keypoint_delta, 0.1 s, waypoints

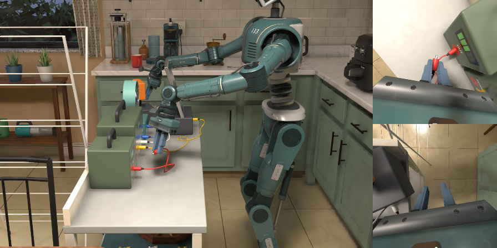R -226 584 2262, -41 91 10, -17 -18 97, 30. L -107 565 1411, -25 94 -22, -70 -3 71, 14. Base. Camera 1494, 0 31 95, 100 0 0

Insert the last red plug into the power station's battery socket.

R500500500 L490552597482493536443493544 B500500500
